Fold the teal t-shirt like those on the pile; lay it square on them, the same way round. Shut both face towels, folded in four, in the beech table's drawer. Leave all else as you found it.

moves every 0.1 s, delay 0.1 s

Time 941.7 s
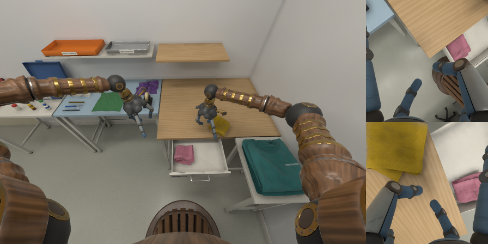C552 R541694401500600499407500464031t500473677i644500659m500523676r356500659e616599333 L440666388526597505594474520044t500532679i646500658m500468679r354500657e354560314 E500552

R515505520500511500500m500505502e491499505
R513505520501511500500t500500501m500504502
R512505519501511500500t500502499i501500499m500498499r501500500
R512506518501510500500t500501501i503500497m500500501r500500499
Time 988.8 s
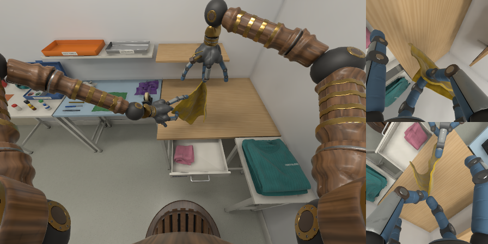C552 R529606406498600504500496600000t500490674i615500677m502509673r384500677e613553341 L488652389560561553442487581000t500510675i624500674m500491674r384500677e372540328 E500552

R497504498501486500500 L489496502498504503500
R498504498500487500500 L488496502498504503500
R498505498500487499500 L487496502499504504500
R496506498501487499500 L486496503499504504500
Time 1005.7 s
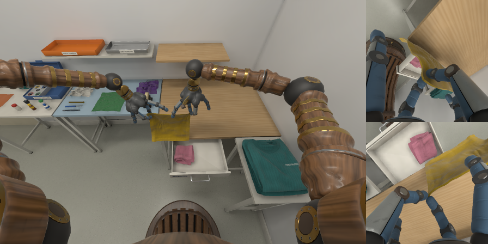C552 R513653390500600499471501596000t500490674i615500677m502509673r384500677e607578344 L450660388546589501498500600000t500510674i624500674m500492673r384500677e359544318 E500552

R500504518 L500503519
R500505518e488500505 L501504518
R501506518 L501506517
R501507518 L500507517
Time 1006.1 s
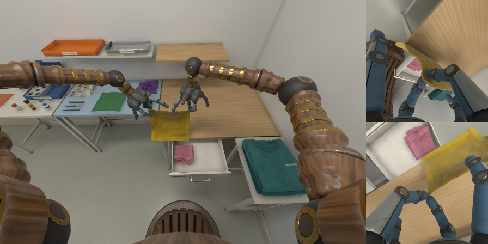C552 R513655398500600499471501596000t500490674i615500677m502509673r384500677e603578345 L449662397546589501498501600000t500510674i624500674m500492673r384500677e362549322 E500552

R500509517 L501509518
R501510517 L501510518
R501511516 L501511516
R500512514 L500511513
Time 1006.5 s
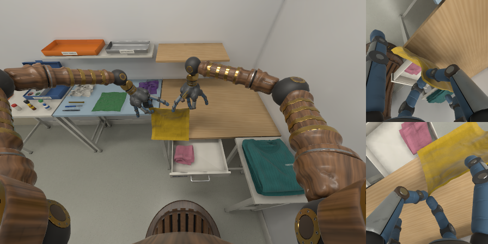C552 R513659407500600499471501596000t500490674i615500677m502509673r384500677e598580347 L449666405546589501498501600000t500510674i624500674m500492673r384500677e366555326 E500552

R501512512 L500511512
R501512510e488505503 L501512511
R501513510e488503503 L501513510
R501514510501500500500 L501514509
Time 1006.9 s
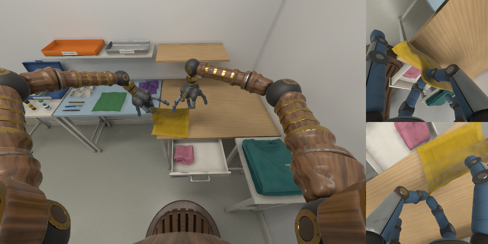C552 R512665413500600499471501596000t500490674i615500677m502509673r384500677e594583348 L449672411546589501498501600000t500510674i624500674m500492673r384500677e369562329 E500552

R501515508 L500515509
R500515507 L500515507
R500514505 L501514505
R501514503 L501514503
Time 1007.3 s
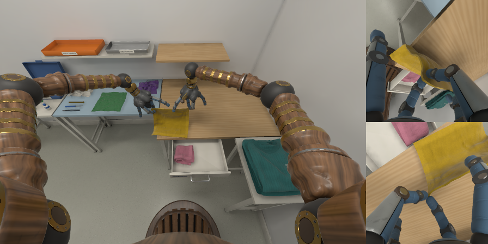C552 R512672417500600499471501596000t500490674i615500677m502509673r384500677e590586348 L449679415546589501498501600000t500510674i624500674m500492673r384500677e373568332 E500552

R501513501 L501513501501500501500
R501513499502500501500 L501512500503500501500
R501512497504500501500 L501512497504500500500
R502512496504500501500 L501512495503499500500
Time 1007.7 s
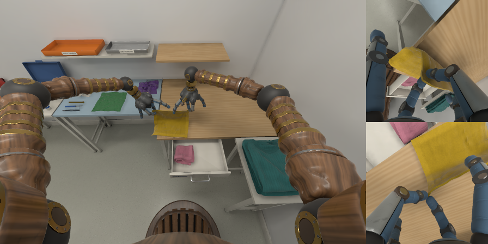C552 R512678418499600500471499596000t500490674i615500677m502509673r384500677e589590348 L449685417545589502498499600000t500510674i624500674m500492673r384500677e374572333 E500552

R502510496503500501500e502505498 L501509495503499500500
R501506497 L501505497
R501501498
hold
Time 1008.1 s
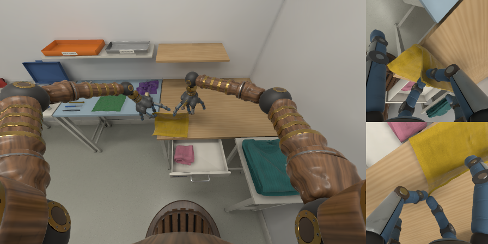C552 R512683418498600505471495596000t500490674i615500677m502509673r384500677e591592347 L449690416546589506497495600000t500510674i624500674m500492673r384500677e373574331 E500552

hold
hold
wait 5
R500500494502500500500 L500499497502501501500
R500501488503501501500 L499499495503501501500
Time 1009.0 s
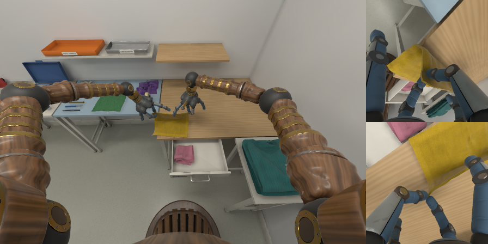C552 R512683418498600505471495596000t500490674i615500677m502509673r384500677e591592347 L449690416545589506497495600000t500510674i624500674m500492673r384500677e373574331 E500552

R500502485504501502500 L499498494504501500500
R501503484504501501500 L499498493504501500500
R500505483504501501500 L499500493504501500500
R500505484504502502500 L499501493505502500500
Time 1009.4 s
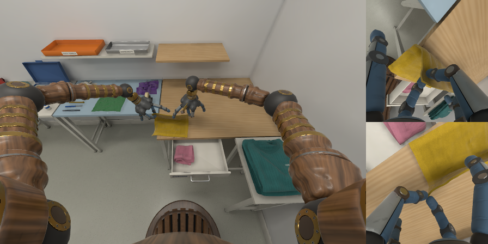C552 R512684412497599510473489596000t500490674i615500677m502509673r384500677e597593344 L448690414545589510499490599000t500510674i624500674m500492673r384500677e370573329 E500552

R499505483504502502500e510504495 L499501492505502500500
R500505482504501501500 L499500490505501501500
R500506482505501501500 L499501489505501500500
R500507482505502501500 L499502490505502500500
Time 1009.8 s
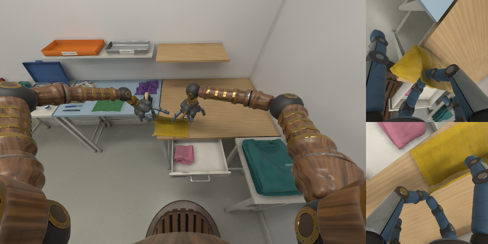C552 R511687405495598517475483595000t500490674i615500677m502509673r384500677e603595341 L447691411545588515501482598000t500510674i624500674m500492673r384500677e367571327 E500552

R499508481505502501500 L499505489505502500500
R499509481505502502500 L499506488506502500500
R500510481505502502500 L500507487506503500500
R500510481505502501500e506510493 L500507487505503500500
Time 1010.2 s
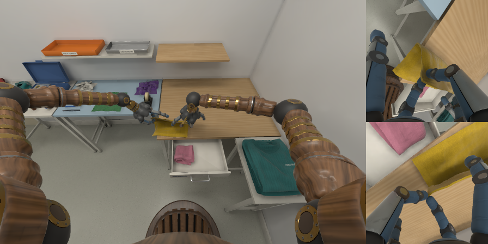C552 R511690398494597525479475594000t500490674i615500677m502509673r384500677e608600338 L447693407546586521504474597000t500510674i624500674m500492673r384500677e364569324 E500552

R499511482505502501500e504509494 L499508487505502499500
R499511483505502501500 L499509487505501499500
R500512484505501501500 L499510488506501500500
R500513484505501501500 L500510488506502500500e500504500
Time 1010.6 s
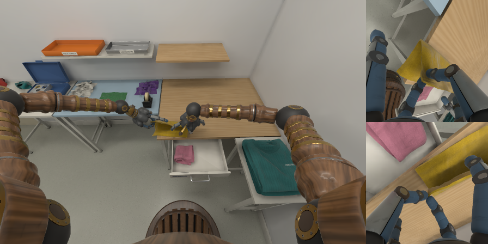C552 R510695391494594532482467593000t500490674i615500677m502509673r384500677e610605335 L446697402547584527506467594000t500510674i624500674m500492673r384500677e361570322 E500552

R500514485505502501500 L500510489505502500500e495511494
R500513487505502501500 L499510489504501500500e493515491
R500512488505501501500 L499510490504501500500e495516493
R500512489504500501500 L500511490504500500500e495516493
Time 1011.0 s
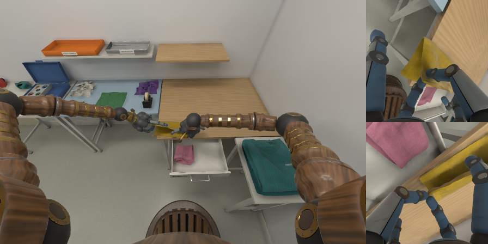C552 R509702385493592540485460590000t500490674i615500677m502509673r384500677e612611330 L445702398548582532509460591000t500510674i624500674m500492673r384500677e359571320 E500552

R500513491503500500500 L501511490504500500500e493522489
R501512493503500500500 L501510491503500499500e492523487
R500512493503500500500 L500509492502500499500
R500510494502500501500 L501508493502500500500
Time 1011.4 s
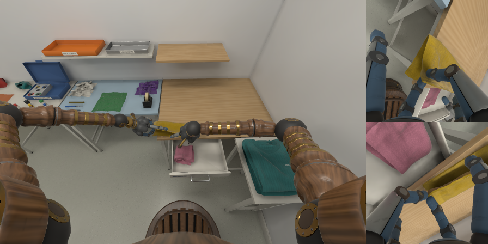C552 R509707382493589544485455588000t500490675i615500677m502509673r384500677e612616328 L445707394549580536509455589000t500510674i624500674m500492673r384500677e356580315 E500552

R501505496 L502504496
L501501498501500500500
hold
hold
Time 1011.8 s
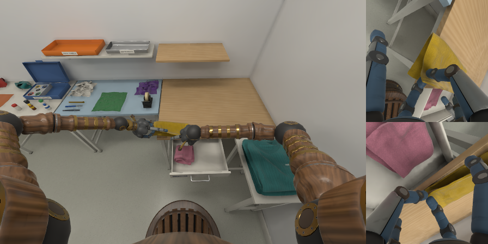C552 R509709381492588546485453587000t500490675i615500677m502509673r384500677e613618326 L445709393549579537509453588000t500510674i624500674m500492673r384500677e354585311 E500552

hold
R501499499501500500500
hold
hold
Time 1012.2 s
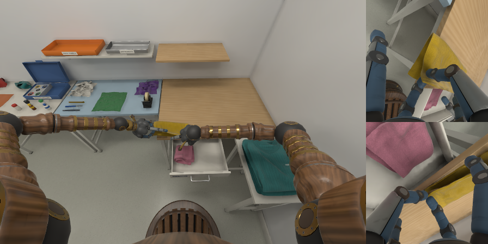C552 R509709381492588547485453587000t500490675i615500677m502509673r384500677e613618326 L445709393549579537509453588000t500510674i624500674m500492673r384500677e354585311 E500552

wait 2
Rt500516489m498476482 Lt500485490m500523483
Rt500515490m498479484 L501498498t500487491m500521485
R501499500t500510494m498485490 Lt500488493i507500495m500518488r498500499
Rt500507496i500500501m498490494 Lt500496498i509500494m500508496r486500493
Rt500505497i503500499m498491495r498500499 Lt500506503i516500489m500493503r476500486
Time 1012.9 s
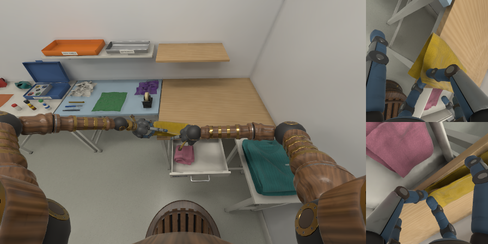C552 R509709381492588547485453587001t500489675i615500677m502509674r384500677e613618326 L445709393549579537509453588000t500511675i624500674m500491674r383500676e354585311 E500552

Rt500500499i515500493m498499499r486500492 Lt500509504i516500489m500489505r478500486
Rt500494502i524500486m498508503r476500485 Lt500510504m500487505r482500486
Rt500492503i522500486m498511505r480500488 Lt500506502i505500496m500492503r491500492
Rt500492504i518500486m499512506r484500489 Lt500502500i505500496r494500495
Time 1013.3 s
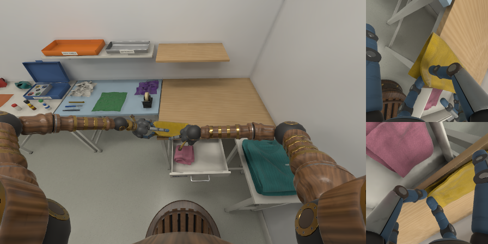C552 R509709381492588547485453587007t500485676i633500668m500512675r369500668e613618326 L445709393549579537509453588020t500520679i638500665m500481679r358500661e354585311 E500552

Rt500496502m500506503r490500493 Li505500496
Rt500497501m500504501r492500494 Lt500501500i505500496m500498500
Rt500498500 Lt500502500i505500495
Li504500496
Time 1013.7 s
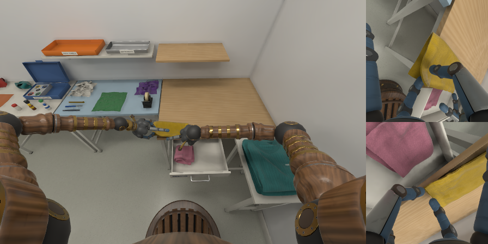C552 R509709381492588547485453587023t500479679i645500658m500521679r355500658e613618326 L445709393549579537509453588023t500521679i642500661m500479679r354500657e354585311 E500552

hold
Rt500498500m500502500r499500499 Lt500502500i503500497m500498500
hold
Li503500497
Li503500497
Rt500498500m500502500r498500498 Lt500502500i503500497m500498500
Li503500497
Li507500494
